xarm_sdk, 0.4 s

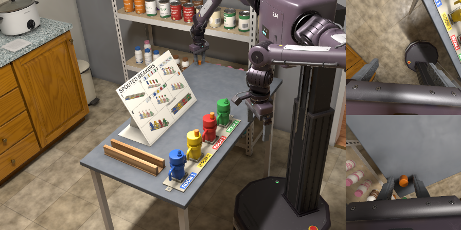R 178 -733 16, 0 0 -100, 96 28 0, 42. L 341 310 299, 0 0 -100, 0 -100 0, 110. Base. Camera 898 1327 1183, -20 -79 -58, -95 30 -8
right.set_servo_cartesian([177.9, -732.7, 16.0, -179.7, 0.2, 106.3])
right.set_gripper_position(324)
left.set_servo_cartesian([341.1, 310.2, 299.2, -179.9, 0.1, 0.0])
left.set_gripper_position(850)
base.move(0.0, 0.0, 0.0)

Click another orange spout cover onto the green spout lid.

right.set_servo_cartesian([178.8, -733.0, 16.0, -179.7, 0.1, 106.3])
right.set_gripper_position(69)
left.set_servo_cartesian([341.6, 310.1, 299.0, -180.0, 0.1, 0.0])
